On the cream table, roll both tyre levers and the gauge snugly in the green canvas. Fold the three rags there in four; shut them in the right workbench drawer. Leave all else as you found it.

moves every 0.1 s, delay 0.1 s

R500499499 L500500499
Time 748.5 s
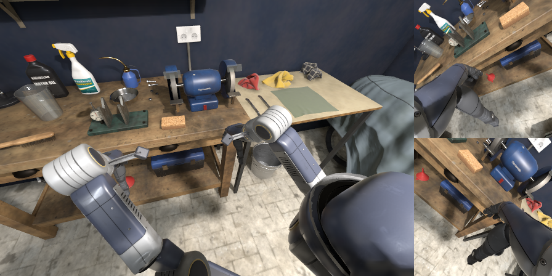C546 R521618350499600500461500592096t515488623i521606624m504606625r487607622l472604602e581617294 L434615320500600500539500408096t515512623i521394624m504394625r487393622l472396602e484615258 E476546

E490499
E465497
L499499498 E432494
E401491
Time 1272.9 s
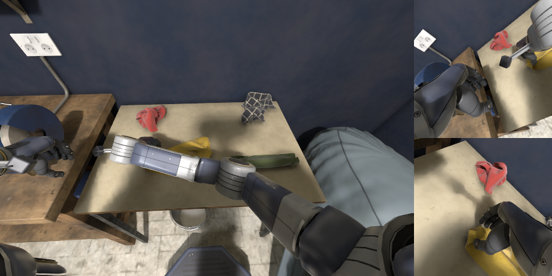C550 R438645346500600500496500600036t515521624i521572625m504572625r488573622l472575609e516602301 L397603312500600509505509401036t515478624i521428625m504427625r488427622l472425609e394618240 E497550

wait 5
R507485500 L502499499
R514471501 L503499499
R517465501
R517465500 L503499499
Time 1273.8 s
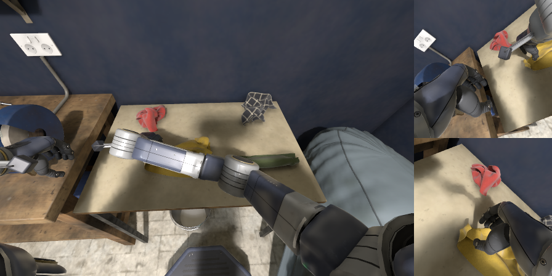C550 R442635346500600500496500600036t515521624i521572625m504572625r488573622l472575609e519602303 L398603312500600509505509401036t515478624i521428625m504427625r488427622l472425609e394618240 E497550

R517465500e509490511 L503499499
R519468500 L505500500
R531479500 L511503504
R544490499501500500500 L518505509
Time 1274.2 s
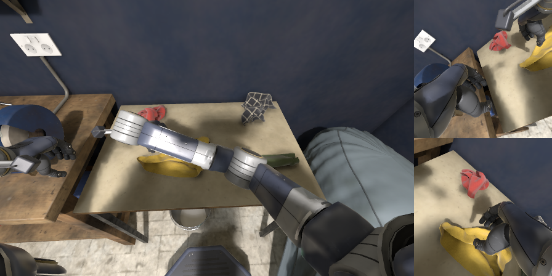C550 R452622347500600500495500600036t515521624i521572625m504572625r488573622l472575609e526600307 L400604313500600509505509401036t515478624i521428625m504427625r488427622l472425609e395619241 E497550

R552495498 L521506512
R553495497501500500500e541516498 L521507512
R551495497501500500500e540514496 L520508511
R551496497502499499500e539514493 L520507511
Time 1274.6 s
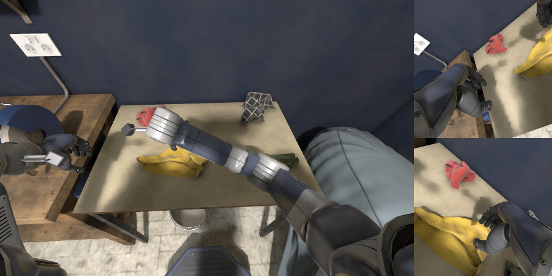C550 R476620346499600503495497600036t515521624i521572625m504572625r488573622l472575609e543608306 L410608319500600508505508400036t515478624i521428625m504427625r488427622l472425609e397621245 E497550

R551496497 L521507511
R551495497501500500500 L521507512
R551495498501500500500 L520507512
R552495498501500500500e535511482 L520507511
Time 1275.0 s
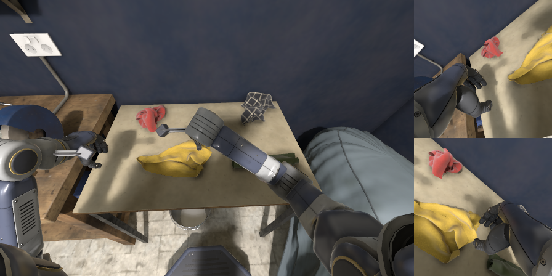C550 R496618345499600505495494600036t515521624i521572625m504572625r488573622l472575609e559614300 L417610324500600508505508400036t515478624i521428625m504427625r488427622l472425609e399622249 E497550

R551495497501500500500e534510480 L521507511
R551495497502500500500e531510477 L521507511
R551495498e528510475 L520508511
R547495498501500499500e524508475 L518507511
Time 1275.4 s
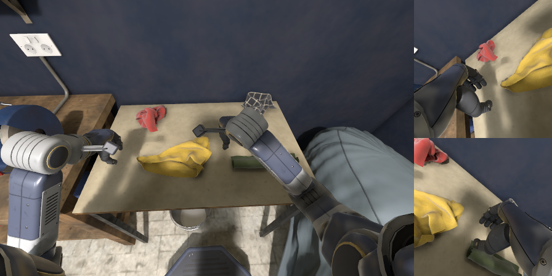C550 R518616344499600508495492600036t515521624i521572625m504572625r488573622l472575609e573619289 L426614329500600508505508400036t515478624i521428625m504427625r488427622l472425609e400623254 E497550

R529497498e514504484 L511504507
R510499498e504501495 L504501501
hold
R499499500500500500500
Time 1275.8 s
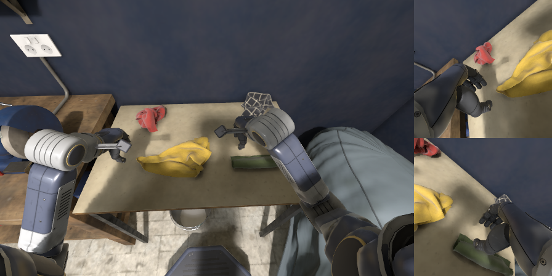C550 R526615343500600508495492599036t515521624i521572625m504572625r488573622l472575609e576621285 L429615331500600509505509401036t515478624i521428625m504427625r488427622l472425609e401623255 E497550

hold
hold
R492504495501493500500t500501500r500498500l500498500 L500504501501507500500r500501500l500501500
R483508492501487500500t500506499i500498500m500498500 L500508503502513500500t500496500i500502500m500501500e501504487
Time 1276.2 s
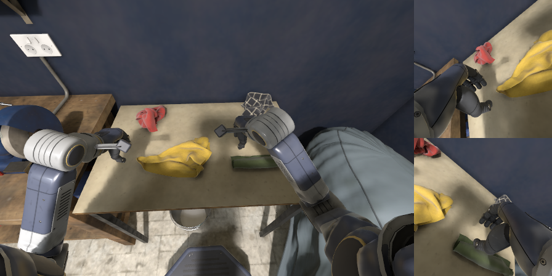C550 R524616343499600509490491599036t515521624i521572625m504572625r488573622l472575609e576621284 L429616331500600509501509400036t515478624i521428625m504427625r488427622l472425609e402624254 E497550

R480509491501484501500t500502500 L499510503502515499500t500501500i501500500m500499500
R480509492501484501500t500505499 L499510503501516499500t500496500i500502500m500501500
R481510492501484501500t500499500 L500509503502516499500t500502500i500499500
R481510492500484501500 L500509504502516500500
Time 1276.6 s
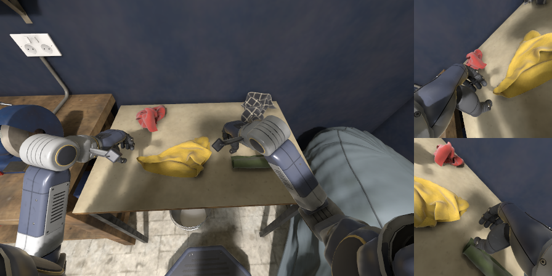C550 R514621340496599510464489593030t515525624i521570625m504571625r488571622l472573609e575624280 L429621333504599511475512404033t515476624i521429625m504428625r488428622l472426609e403625249 E497550

R481509492501484501500 L499510504502516500500i500499500
R481509492501484501500 L499510503502515499500
R481510491501484500500e501501496 L499510503501515499500
R481510491501484501500 L500509503501516499500
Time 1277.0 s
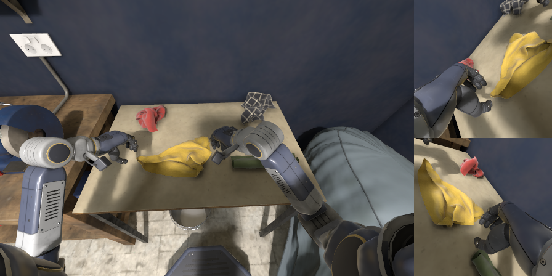C550 R506625337493599509445489583031t515524624i521570625m504571625r488571622l472573609e575625277 L428625335507599512455514411035t515478624i521428625m504428625r488428622l472426609e403625247 E497550

R481509492501484501500 L500509503502516499500
R481509492500485501500 L499510503502515500500
R480509492501484501500 L499510504502515500500
R481509492501484501500 L500510504501516499500
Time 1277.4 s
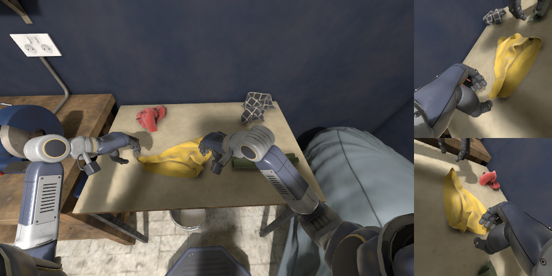C550 R497629334490599509427487567031t515524624i521570625m504571625r488571622l472573609e574626277 L428630337511599512436516425035t515478624i521428625m504428625r488428622l472426609e401624248 E497550

R481509492501484501500 L500510503501516499500e491492507
R482509492501485501500 L500509503502514500500e491493507
R489505495500491500500 L500505502501508500500e495496505
R497501498
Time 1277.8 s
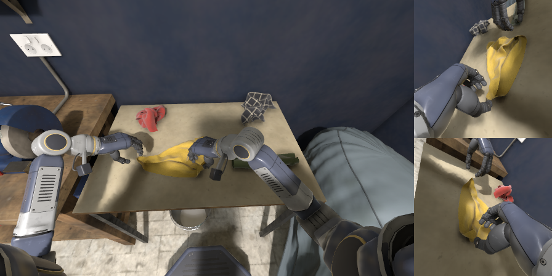C550 R490632331488599507415486551031t515524624i521570625m504571625r488571622l472573609e574625279 L428633339514598511423518439035t515478624i521428625m504428625r488428622l472426609e398621251 E497550

hold
hold
hold
hold
hold
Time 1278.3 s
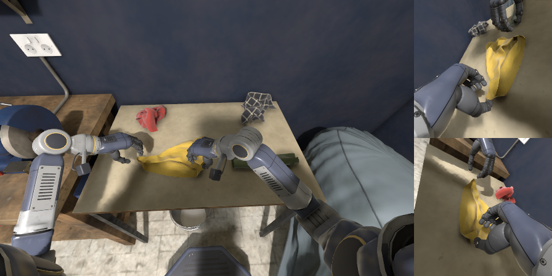C550 R490632331488599507415486551031t515524624i521570625m504571625r488571622l472573609e574625279 L428633339514598511423518439035t515478624i521428625m504428625r488428622l472426609e398621251 E497550

R501503499t500498500i500501500m500501500r500501500l500501500 L503504498500506500500r500501500l500501500
R501507499 L505509498500512500500t500496500i500502500m500501500
R500508499 L506510498500513500500t500499500l500501500
R500507500 L505510499500513500500t500495500i500503500m500501500
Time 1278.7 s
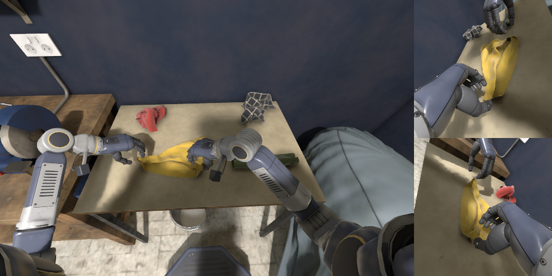C550 R490635331488599507415486551034t515522624i521571625m504571625r488572622l472574609e574626277 L430637338515598509414518452032t515476624i521430625m504429625r488429622l472427609e397620253 E497550

R501508500 L505510498500513500500t500501500i500499500m500499500
R501508500 L505510498500512500500i500499500m500501500
R500509499 L504510499500508500500i500499500
R500510499 L502511499m500501500
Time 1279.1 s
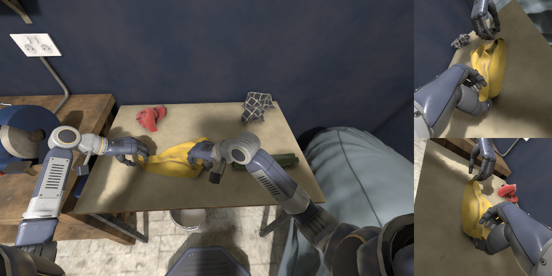C550 R490639331488599507415486551034t515522624i521571625m504571625r488572622l472574609e573627274 L431642338517598506408518466032t515477624i521429625m504430625r488429622l472427609e397619256 E497550

R501510499 L501512499
R501510499e501502493 L501511499
R501511499e501502493 L501511499
R501510499 L501511499
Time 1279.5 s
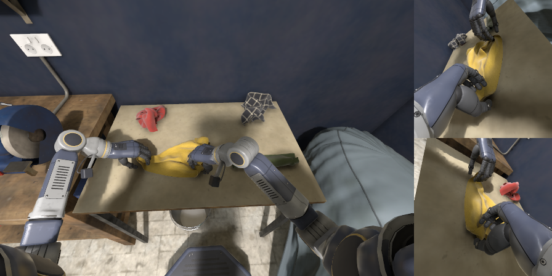C550 R490644331488599507415486551034t515522624i521571625m504571625r488572622l472574609e573629271 L432648338517598506408518465032t515477624i521429625m504430625r488429622l472427609e398621255 E497550

R500505499 L501506499
R500501499
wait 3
R501500500t500503500i500496500m500495500r500495500l500495500 L501500500t500497500i500504500m500504500r500504500l500504500
R502501502t500504500i500495500l500494500 L502500500t500496500r500505500l500505500
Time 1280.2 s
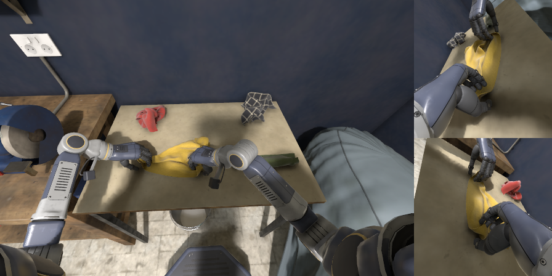C550 R490645331488599507415486551033t515522624i521571625m504571625r488571622l472573609e572629270 L432649338517598506408518465031t515477624i521430625m504431625r488430622l472428609e399621255 E497550

Rm500495500r500494500 L502500500i500505500m500504500r500505500l500505500
Rt500504500i500495500m500495500r500494500l500495500 Lt500497500i500505500m500504500r500505500l500505500
Ri500495500m500495500r500494500l500495500 Lt500497500i500505500m500504500r500505500l500505500
Rt500503500i500495500m500495500r500494500l500495500 Lt500497500i500505500m500504500r500505500l500505500
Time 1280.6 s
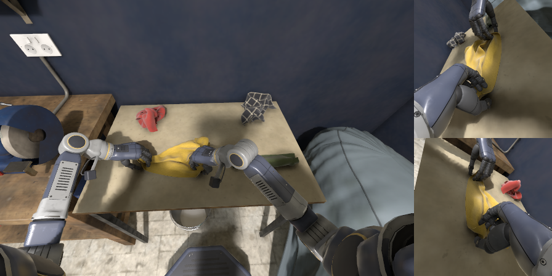C550 R490646332488599507415486551023t515527624i521565625m504565626r488564622l472566609e572629270 L432649338517598506408518465022t515473624i521436625m504435625r488436622l472433609e399621255 E497550

Rt500503500i500495500m500494500r500494500l501495500 Lt500497500i500505500m500505500r500505500l500505500
Rt500504500i500495500m500495500r500494500l501495500 Lt500497500i500505500m500504500r500505500l500505500
Rt500504500i500495500m500494500r500494500l500495500 Lt500497500i500505500m500505500r500505500l500505500
Rt500504500i500495500m500494500r500494500l500496500 Lt500496500i500505500m500505500r500506500l501505500
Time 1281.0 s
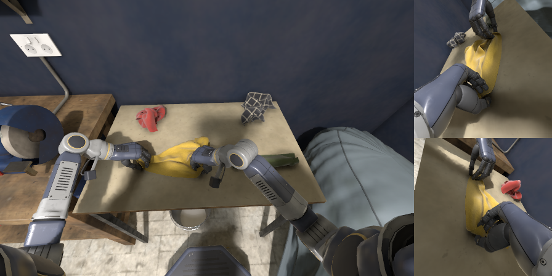C550 R490646332488599507415486551011t515531624i521558625m504557626r488556622l473559609e572629270 L432649338517598506408518465012t515469624i521443625m504441625r488443622l472441609e399621255 E497550

Rt500504500i500495500m500494500r500494500l500496500 Lt500496500i500505500m500505500r500506500l501505500
Rt500504501i500494500m500494500r500494500l500495500 Lt500496500i500506500m500505500r500506500l500505500
Rt500504500i500494499m500494499r500495499l500495500 Lt500496500i500506499m500505500r500506500l500505500
Rt500505500i500494499m500495499l500495500 Lt500496500i500506498m500505500l500505500
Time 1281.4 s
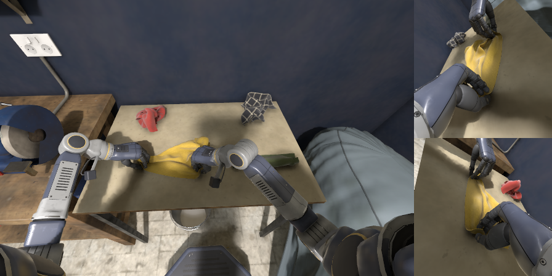C550 R490646332488599507415486551002t515535625i521553626m504551626r487550622l472554609e572629270 L432649338517598506408518465003t515465624i521447626m504447625r487449622l472446609e399621255 E497550

Rt500506500i500495499l500495500 Lt500495500m500505500l500504500
Rt500507500r500499500 Lt500494500i500504499m500505500
Rt500508500 Lt500493499
Rt500510497i499495498m500497499 Lt500492498i499503499m500503499
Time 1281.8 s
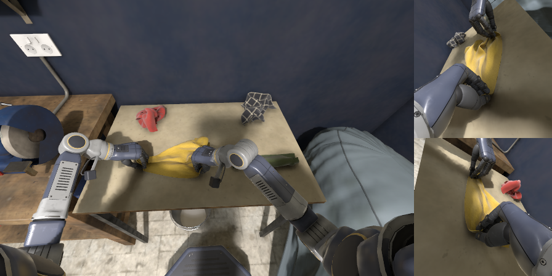C550 R490646332488599507415486551000t515536626i522551626m504549626r487547621l472549609e572629270 L432649338517598506408518465000t515464625i522449626m504451626r487452622l472451609e399621255 E497550

Rt501518493i498490496m500494497 Lt501483494i499508497m500505497
Rt502526489i498485494m501492496 Lt503475491i498512495m501507496
Rt503527489 Lt503476490i499510496m501508496
hold
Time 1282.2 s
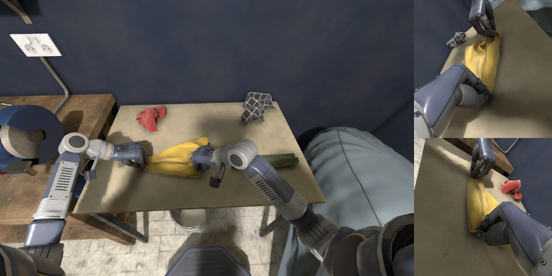C550 R490646332488599507415486551000t515539625i525547625m504548626r487547621l472549609e572629270 L432649338517598506408518465000t514460624i521454624m504452626r487453622l472451609e399621255 E497550

Ri494489495
hold
Li497509496
Ri499488495
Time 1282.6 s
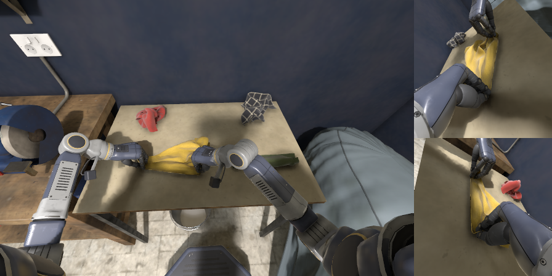C550 R490646332488599507415486551000t512540625i519548625m504548626r487547621l472549609e572629270 L432649338517598506408518465000t514458624i523454624m504452626r487453622l472451609e399621255 E497550

hold
R501497500501501500500 L501496499500498501500
R501490500501503501500 L502489498500494501500
R501484500500506501500 L503483498501490500500e500502492
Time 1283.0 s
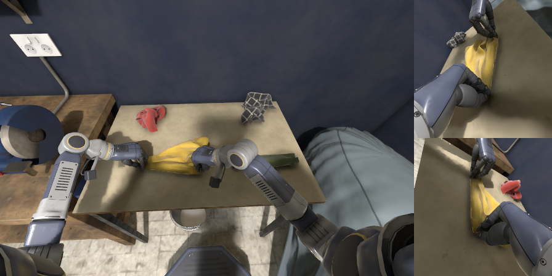C550 R490645332488599508416486552000t513540625i520548625m504548626r487547621l472549609e572629270 L432648338516599506409517463000t514458624i523454624m504452626r487453622l472451609e399622254 E497550

R501481501500507500500 L503480498501488500500
R502481502500507501500 L503479499499488500500
R504481504498508504500 L503478500498487498500
R507480506496510506500 L504477500497487496500
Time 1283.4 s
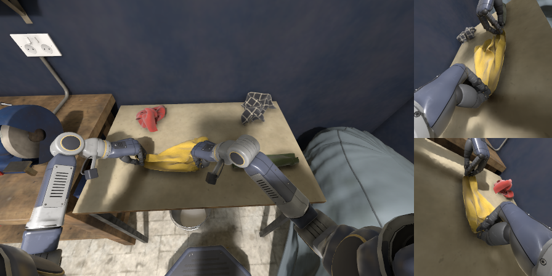C550 R491636334486599508423484562000t513540625i520548625m504548626r487547621l472549609e572628274 L433638338515598509418518445000t514458624i523453624m504452626r487453622l472451609e400622252 E497550

R507479507495510506500 L505477500496487496500
R507479507495510506500 L505477500496486496500
R507479507496510507500 L505477501497486496500
R508479507496510507500 L505477501497487496500
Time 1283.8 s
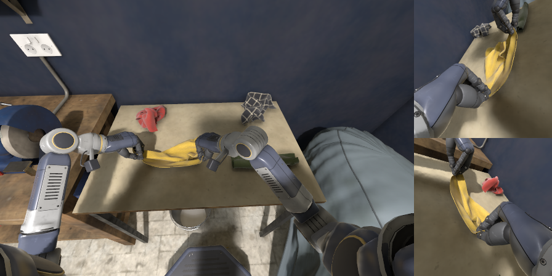C550 R493628336478598504434483573000t513539625i520549625m504549626r487547621l472549609e572627277 L435629338519598507431518430000t514458624i523453624m504452626r487453622l472451609e399622253 E497550

R508479507495510507500 L505477500496487496500e493494505
R507480506495510507500 L504477500496486496500
R507480507496510507500 L504477500497486496500
R506483505496509505500 L504481500497489497500
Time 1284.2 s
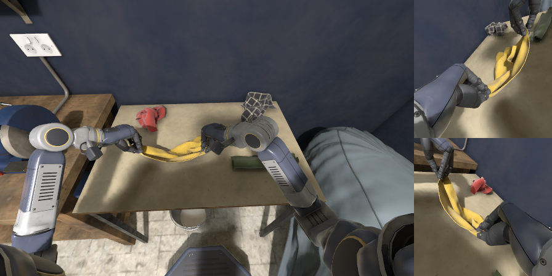C550 R496619340468595501448482583000t513539625i520549625m504549626r487547621l472549609e572625280 L437619339524597506448518416000t514458624i523453625m504452626r487453622l472451609e397620255 E497550

R503490502498505503500 L503489500498494498500
R501497500
hold
hold
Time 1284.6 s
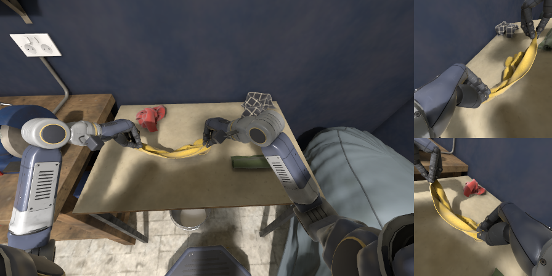C550 R497615341465593501454482587000t513539625i520549625m504549626r487547621l472549609e572624281 L438615339526596505455517412000t514458624i523453625m504452626r487453622l472451609e396619256 E497550

hold
hold
L500500499
hold
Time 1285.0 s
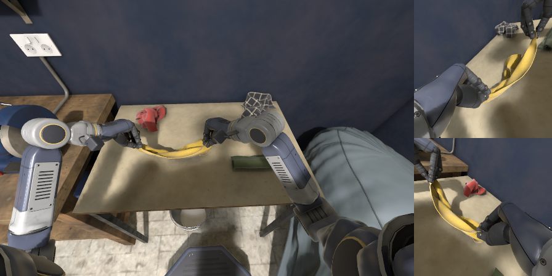C550 R497615341465594501454482587000t513539625i520549625m504549626r487547621l472549609e572625281 L438615339526596505455517412000t514458624i523453625m504452626r487453622l472451609e396619256 E497550

hold
hold
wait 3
R503484502500503502500e505491511 L501484501501497498500
R505468505500505504500 L501467503501493496500
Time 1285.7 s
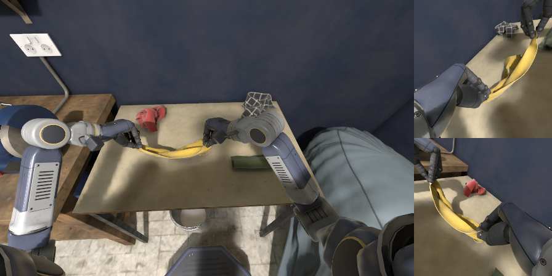C550 R498611342463593502457481588000t513540625i520549625m504549626r487547621l472549609e573623283 L438611340528596507459519411000t514458624i523453625m504452626r487453622l472451609e396618257 E497550

R505461506501506505500 L501461504501491495500
R505461505501507505500 L502462504501491495500
R505461505500507505500 L502462504501492495500e487480517
R505462505500506505500 L501462504500492494500e487478516
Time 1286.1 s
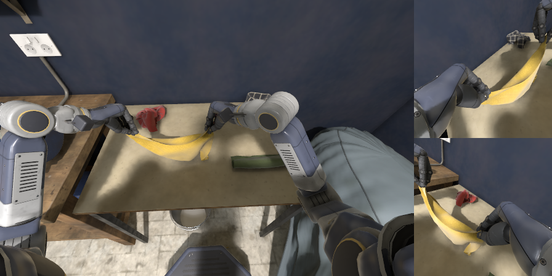C550 R500594345456590506467478592000t513540625i520549625m504549626r487547621l472549609e574615293 L438594342534593512472522407000t514458624i523453625m504452626r487453622l472451609e390611264 E497550

R505462505500506504500 L501462504500492494500e489478517
R505462505500507504500 L502462504501492495500e491478517
R504462505501507505500 L502462504501491495500e492477517
R505462506501507505500 L502462504501491495500e493476517
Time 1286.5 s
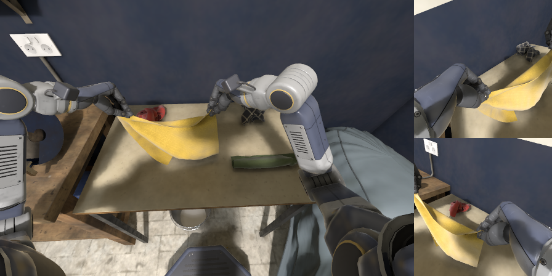C550 R501579347452587511477476594000t513539625i520549625m504549626r487547621l472549609e574606302 L439580344539591517484524404000t514457624i523453625m504452626r487453622l472451609e386601271 E497550

R505462506500506505500 L502462504501492495500e494475518
R505465505500506505500 L502465504501493495500e495476516
R503478502 L501478502501495497500
hold
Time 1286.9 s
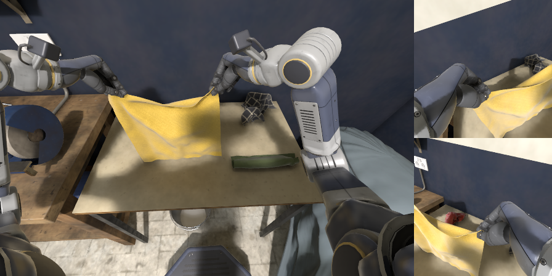C550 R503565350448584515486474596000t513539625i520549625m504549626r487547621l472549609e573596309 L440565346543588522496526403000t514457624i523453625m504452626r487453622l472451609e384591277 E497550

hold
hold
L501499499
hold
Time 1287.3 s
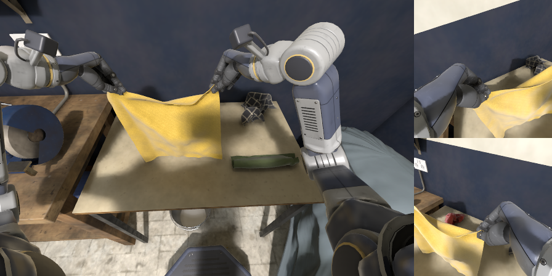C550 R503565350448584515486474596000t513539625i520549625m504549626r487547621l472549609e574596309 L440565346543588522496526404000t514457624i523453625m504452626r487453622l472451609e384591277 E497550

hold
hold
hold
hold
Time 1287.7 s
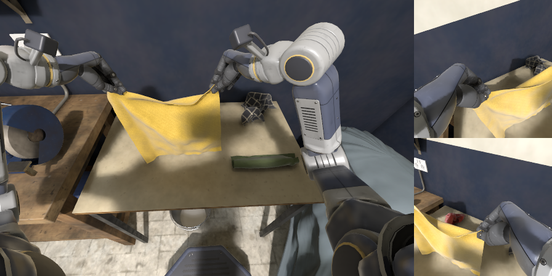C550 R503565350448584515486474596000t513539625i520549625m504549626r487547621l472549609e574596309 L440565346543588522496526404000t514457624i523453625m504452626r487453622l472451609e384591277 E497550

hold
hold
hold
hold
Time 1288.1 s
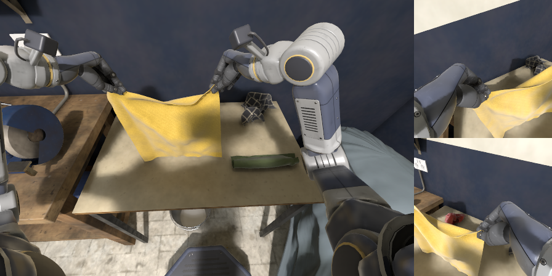C550 R503565350448584515486474596000t513539625i520549625m504549626r487547621l472549609e574596309 L440565346543588522496526404000t514457624i523453625m504452626r487453622l472451609e384591277 E497550

hold
hold
hold
hold
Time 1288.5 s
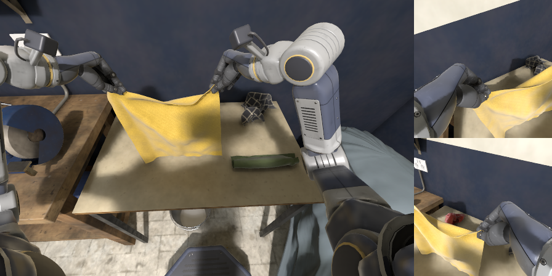C550 R503565350448584515486474596000t513539625i520549625m504549626r487547621l472549609e574596309 L440565346543588522496526404000t514457624i523453625m504452626r487453622l472451609e384591277 E497550

hold
hold
hold
hold
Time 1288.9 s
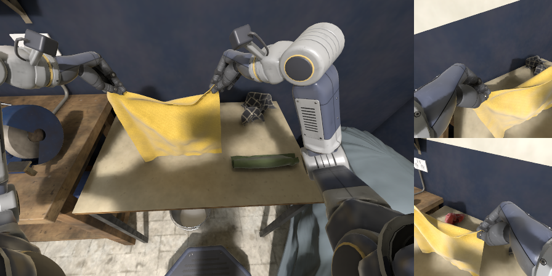C550 R503565350448584515486474596000t513539625i520549625m504549626r487547621l472549609e574596309 L440565346543588522496526404000t514457624i523453625m504452626r487453622l472451609e384591277 E497550

hold
hold
hold
hold
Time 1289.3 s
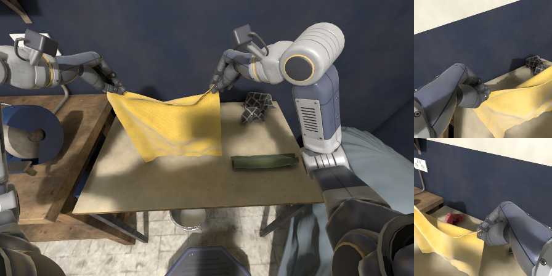C550 R503565350448584515486474596000t513539625i520549625m504549626r487547621l472549609e574596309 L440565346543588522496526404000t514457624i523453625m504452626r487453622l472451609e384591277 E497550

hold
hold
hold
hold
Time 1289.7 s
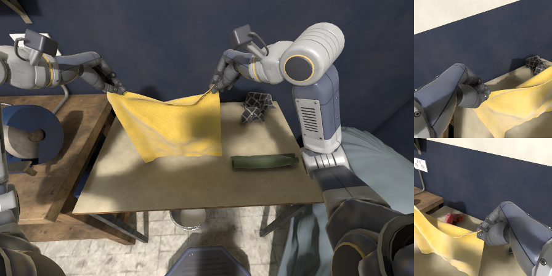C550 R503565350448584515486474596000t513539625i520549625m504549626r487547621l472549609e574596309 L440565346543588522496526404000t514457624i523453625m504452626r487453622l472451609e384591277 E497550

hold
hold
hold
hold
